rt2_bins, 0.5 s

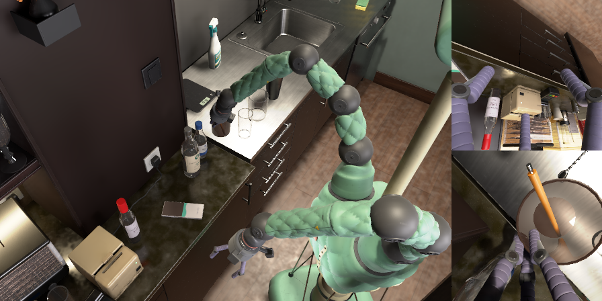R 478 -598 94, 21 -37 -91, -87 -50 0, 8. L 537 87 179, 42 -8 -90, -23 95 -19, 92. Camera 629 618 1367, -11 -63 -77, -99 17 0

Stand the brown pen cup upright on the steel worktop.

0 128 128 127 128 128 128 174 128 128 128 128 128 128 25
